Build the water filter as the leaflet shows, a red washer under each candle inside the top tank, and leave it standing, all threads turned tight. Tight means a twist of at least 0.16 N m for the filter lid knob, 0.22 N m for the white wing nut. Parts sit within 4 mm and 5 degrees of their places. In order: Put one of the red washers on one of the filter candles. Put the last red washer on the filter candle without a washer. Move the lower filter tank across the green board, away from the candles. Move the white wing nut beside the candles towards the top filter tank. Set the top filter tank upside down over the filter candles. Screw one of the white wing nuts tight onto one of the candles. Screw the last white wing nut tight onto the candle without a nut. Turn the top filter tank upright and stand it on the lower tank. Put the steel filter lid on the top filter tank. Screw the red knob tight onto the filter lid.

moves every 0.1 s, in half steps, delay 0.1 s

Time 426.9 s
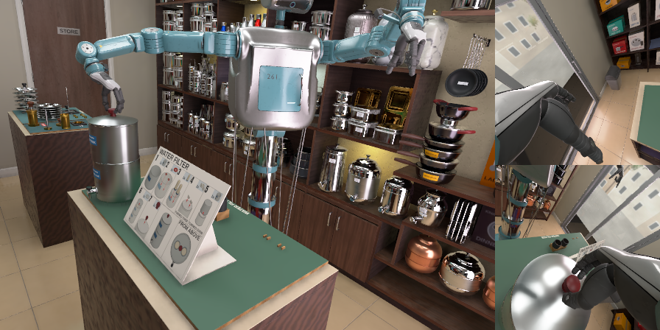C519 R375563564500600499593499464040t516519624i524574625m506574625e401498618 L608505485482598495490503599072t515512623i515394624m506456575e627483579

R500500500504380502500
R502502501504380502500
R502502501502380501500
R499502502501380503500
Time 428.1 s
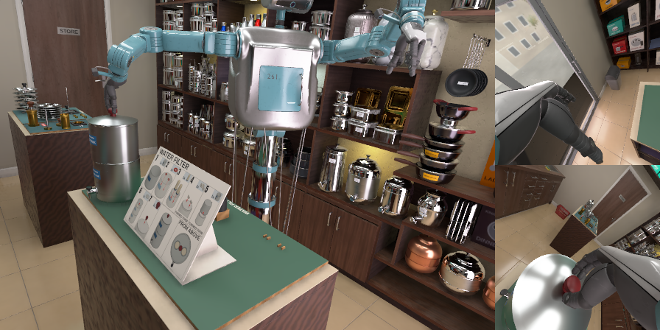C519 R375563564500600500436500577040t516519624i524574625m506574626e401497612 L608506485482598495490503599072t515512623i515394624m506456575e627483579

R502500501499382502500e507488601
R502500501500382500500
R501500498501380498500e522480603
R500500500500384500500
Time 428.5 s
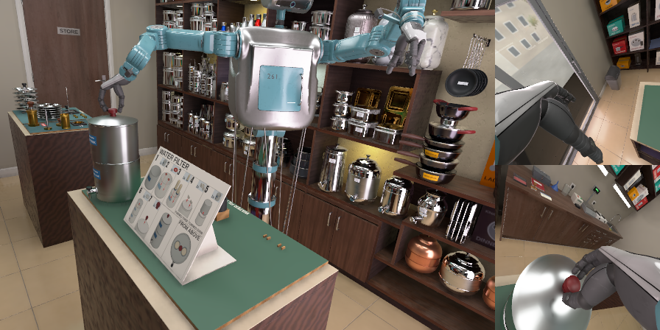C519 R375563564500600500400500500040t516519624i524574625m506574626e402494632 L608505485482598495490503599072t515512623i515394624m506456575e627483579

R500500500500400500500e524478565
R499500502498422499500
R498500499498456499500
hold
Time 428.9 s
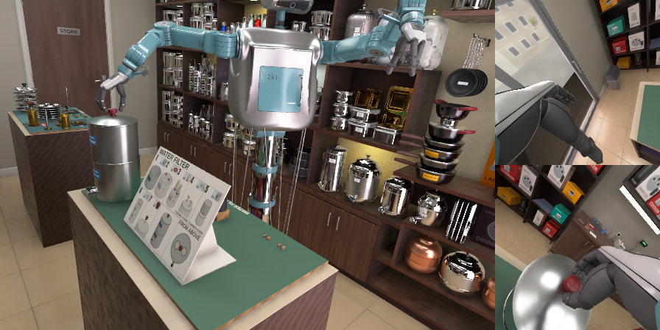C519 R375563564500600500421500439040t516519624i524574625m506574626e407489646 L608506485482598495490503599072t515512623i515394624m506456575e626484578

hold
hold
Rt500503500i500498500m500497500
Rt500509500i500492500m500495500
Rt500510500i500490500m500495500
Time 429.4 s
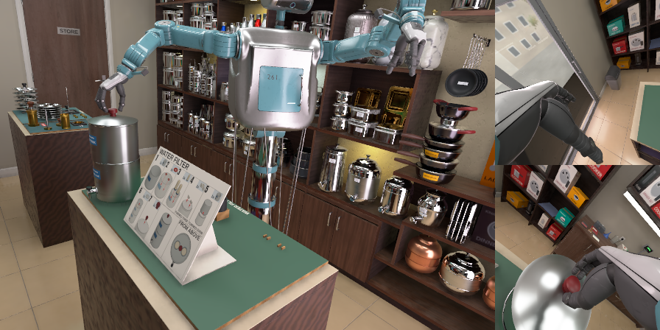C519 R375563564500600500423500437039t516520624i524574625m506573626e408488647 L608506485482598495490503599072t515513623i515394624m506456575e626483578

Rt500505500i500495500m500495500
Rt500501500i500499500m500499500
Rt501516495i499492498m500493497
Rt503532488i498485495m500486494
Rt505542481i497479492m499480491
R500500500500504500500t503534486i497483494m499484493
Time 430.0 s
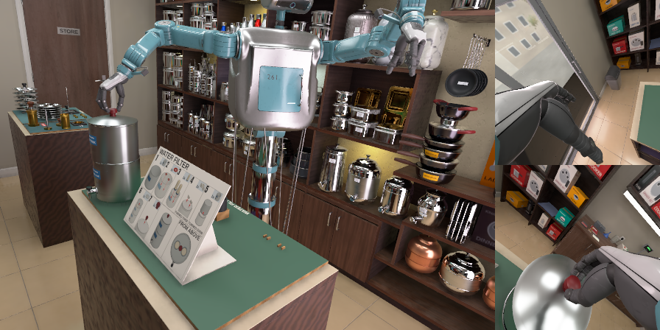C519 R375563564500600500422500437026t516527624i524567625m506568625e408488647 L608506485482598495490503599072t515512623i515394624m506456575e626483578

R500502500500528500500t503528490i497486496m500486495
R500504500500558500500e487524473
R500506500500590500500t503529489i498485495m500486494
R500508500501610498500t503531488i498483495m500484494e472530420
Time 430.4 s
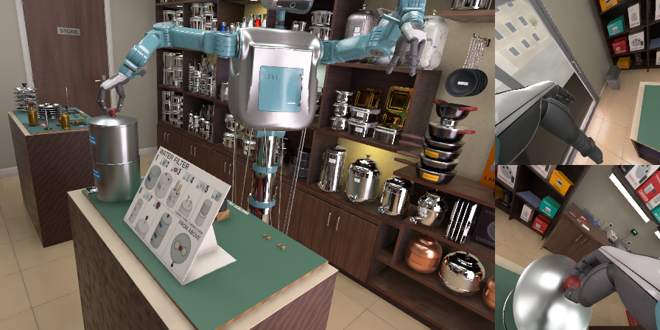C519 R375563564500600499408500462025t515527624i524567625m506568625e406491644 L608505485482598495490503599072t515512623i515394624m506456575e626483578

R500510500501620498500t504533486i497482494m500483493e474530400
R500510500501622498500t504534486i497482494e479526394
R502510501503622499500t505533486i497483494e489524392
R502510501503622499500
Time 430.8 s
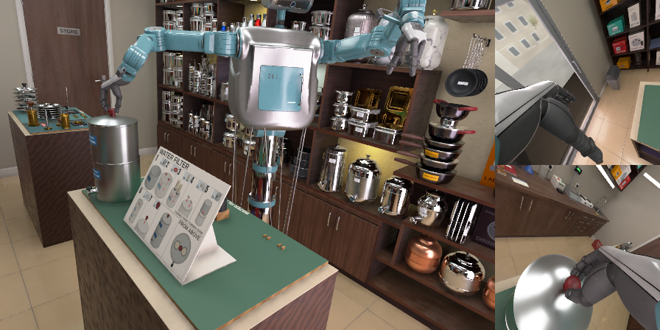C519 R375563564500600498411501545025t515527624i524567625m506568625e401496626 L609506485482598495490503599072t515513623i515394624m506456575e627483579

R502512501501622498500t504532487
R502512501501622498500
R502512501501622498500t504534485i497482494
R502514501501622498500
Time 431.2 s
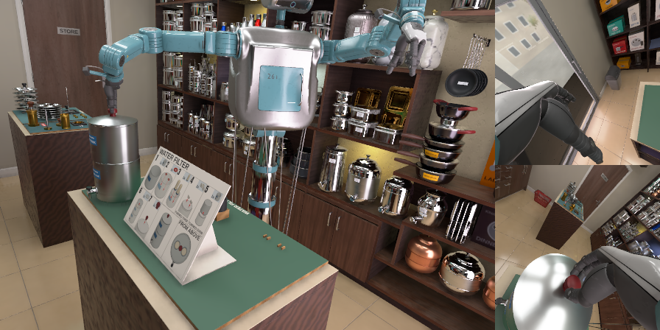C519 R375563564499600499478500598025t516527624i524567625m506568625e401498607 L608506485482598495490503599072t515513623i515394624m506456575e627483579

R502514501501622498500t504536484m499483493
R502512501499620497500
R503512499498620499500t504539483i496481494m499482493
R501512498498622499500t504539482i496481493
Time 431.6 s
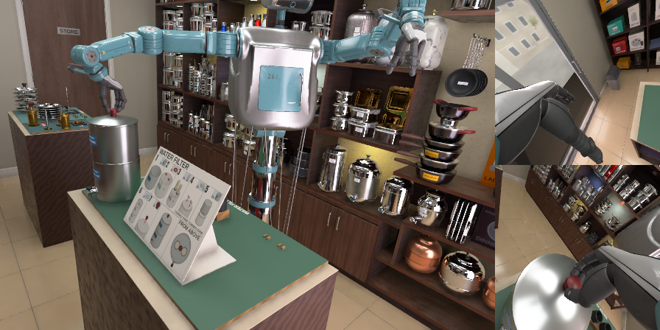C519 R375563564500600500561500579025t516527624i525566625m505567624e404498595 L608506485482598495490503599072t515513623i515394624m506456575e627483579

R499512497500622500500
R499512497500622500500t504539483e487504559
R500512496497622501500e478502601
R498512495498622499500t508538484i498482494e484504628
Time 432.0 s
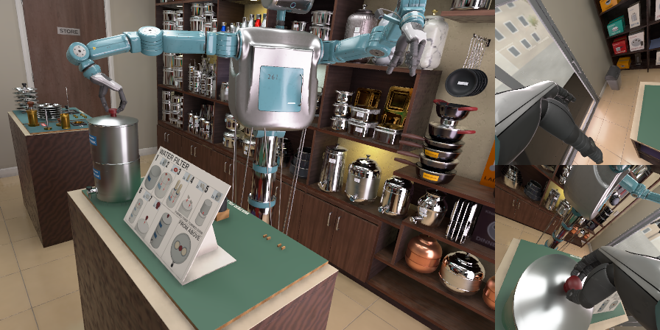C519 R375563565499600501600501503024t510527623i523565624m505568625e403499599 L609506485482598495490503599072t515512623i515394624m506456575e626483579

R498512495498624499500
R496512495500626500500t515536485i497485495m500480492
R494510494497626501500t520534487i497489496
R493510501497622501500t523531488i497491497m499481492e524462612
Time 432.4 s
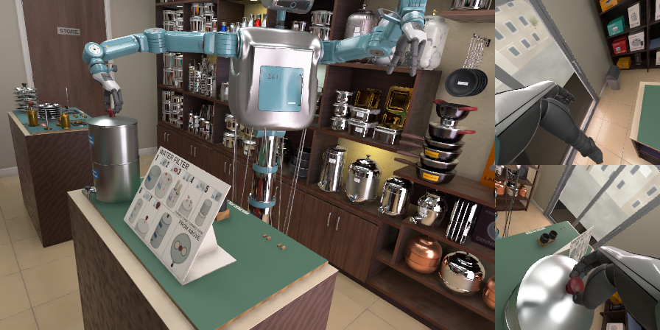C519 R376564564501600501567500426021t499530621i524561623m508570625e401498625 L609506485482598495490503599072t515512623i515394624m506456575e627483579

R492508502497606501500t526529490i497493498m497482494e522454577
R495508504498584499500t527528491e518446543
R497508501500550500500t527528491i498493498e510464519
R497508501t527527491e505484507
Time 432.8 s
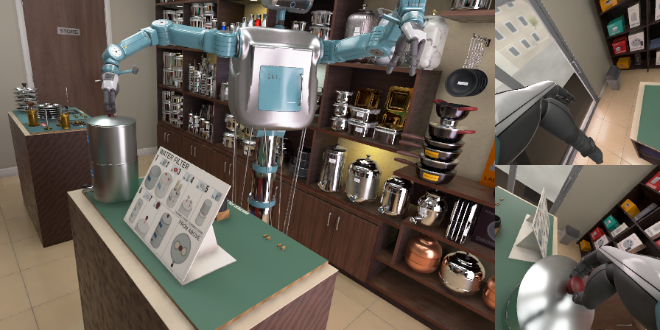C519 R375564564501600499506499400022t500529622i524562624m506570625e406488642 L608505485482598495490503599072t515513623i515394624m506456575e627483579

Rt527527491m499483493
R498510504500504500500t524527491i497491497m499484494
Rt521528490i497489496
Rt517531488i496485495m500483493
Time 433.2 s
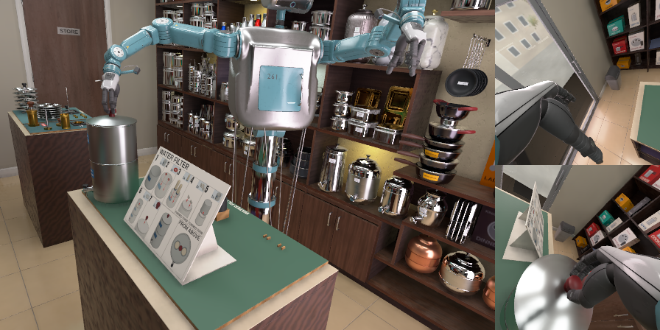C519 R375563564500600499502499400025t511528623i525566625m505569625e406487643 L608506485482598495490503599072t515513623i515394624m506456575e627483579

Rt516533487i497484495m500482493
Rt515535485i497482494m500481492
Rt515536484
hold
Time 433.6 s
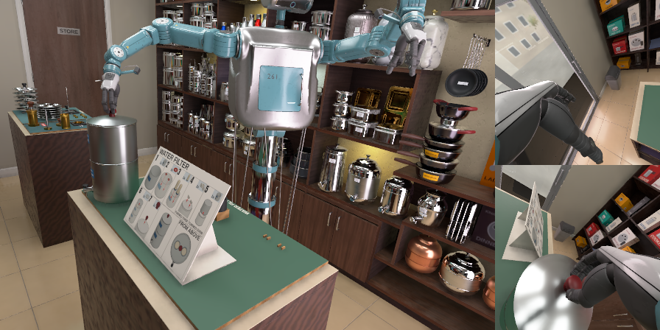C519 R375563564500600499502499400025t513528624i525566625m506568625e406487643 L608505485482598495490503599072t515513623i515394624m506456575e627483579

hold
Rt513535485
hold
hold
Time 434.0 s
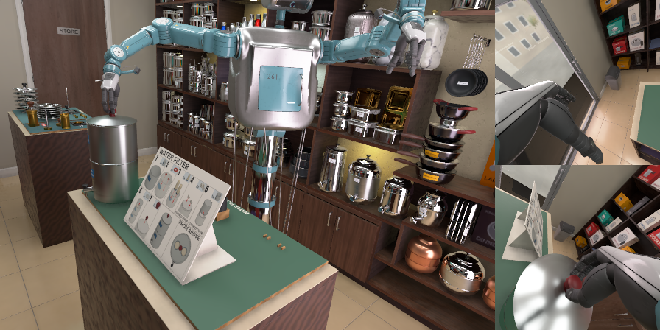C519 R375563564500600499502499400025t514527624i525566625m506568625e406487643 L608505485482598495490503599072t515513623i515394624m506456575e627483579

R500506500503496499500t511531488i496483495m500484494
R498504499503492499500t505515496i498492498m500493497
R496504498500492500500t499500500i501500500m500501500
R496500498500494500500t498499500i501501500
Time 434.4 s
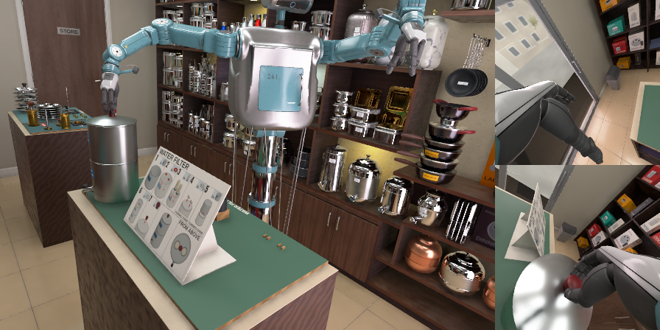C519 R374563564501600500506500400026t516526624i525567625m506568625e406487642 L608506485482598495490503599072t515513623i515394624m506456575e627483579

R498486499500500500500t499499500i500501500m500502500
R500470500499504502500t499499500i499502500m500503500
R500456500499500502500t500497500i500503500m500504500
R502450492502490501500t500491500i500509500m500509500
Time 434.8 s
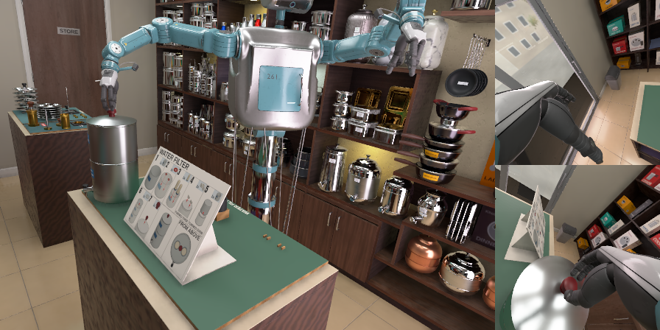C519 R374559563500600499506499400031t515524624i525569625m506571625e406486643 L608506485482598495490503599072t515512623i515394624m506456575e627483579

R513462466505466503500t500487500i499514500m500513500
R527478437510438507500i499511500m501510500e476522431
R530492426510420512500m501504500
R530500430509412514500
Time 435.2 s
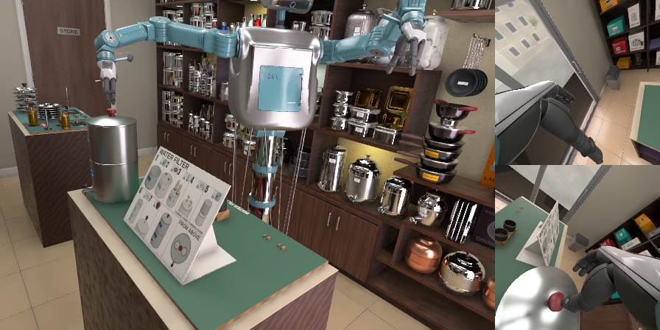C519 R378552555496600503537505407056t515512624i524582625m506583625e404486636 L608505485482598495490503599072t515513623i515394624m506456575e627483579

R531504437508408515500
R532506440504408518500
R529508441501408519500
R529510441500408518500
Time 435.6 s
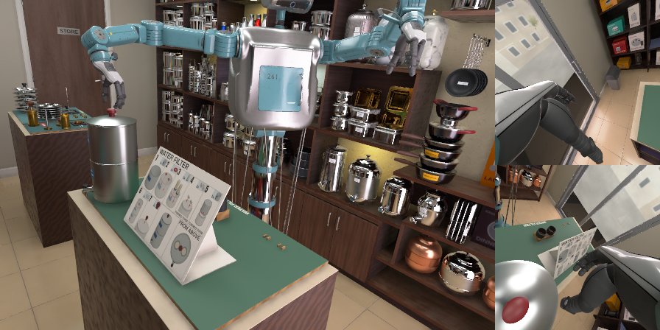C519 R384553541482598500585515450057t515511624i524583625m507583625e401491614 L608505485482598495490503599072t515513623i515394624m506456575e627483579

R528510443496410516500
R527512444493410517500
R526512443490408515500
R526510443488408514500
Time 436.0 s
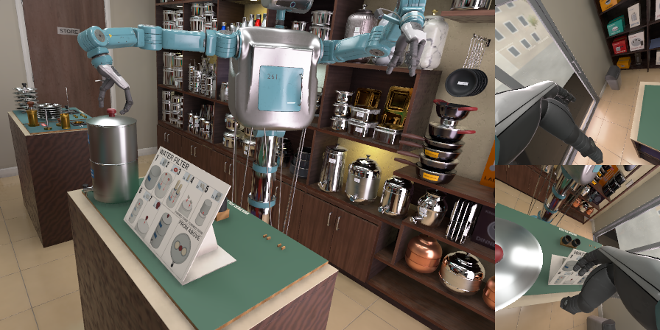C519 R389555528476595482596526513057t515511624i524583625m507583625e404495596 L608506485482598495490503599072t515513623i515394624m506456575e627483579

R524510442486408513500
R522512441484408509500
R523512440484408505500e532508440
R524512438485412503500
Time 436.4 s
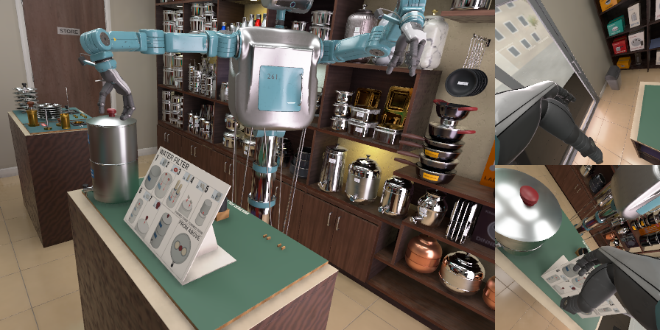C519 R395557515490591460565537566057t515511624i524583625m507583625e409499582 L608506485482598495490503599072t515513623i515394624m506456575e627483579

R520508441486432501500
R518508453490456502500
R510504473495480502500
hold
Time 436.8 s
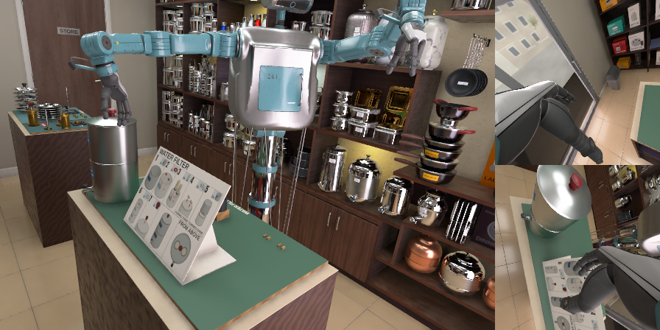C519 R400559504509587452531544584057t515511624i524583625m507583625e417501570 L608506484482598495490503599072t515513623i515394624m506456575e627483579

R498500499500500500500
hold
hold
hold
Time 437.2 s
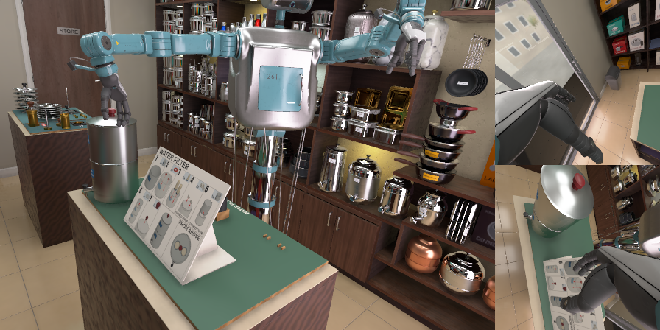C519 R400559503509587452531544585057t515511624i524583625m507583625e419501568 L608505485482598495490503599072t515512623i515394624m506456575e627483579

Rt500497501i498503501m499495499
Rt500490501i496511501m498482490
Rt500483500i494517500m499465470
Rt501482498i494517497m500470460
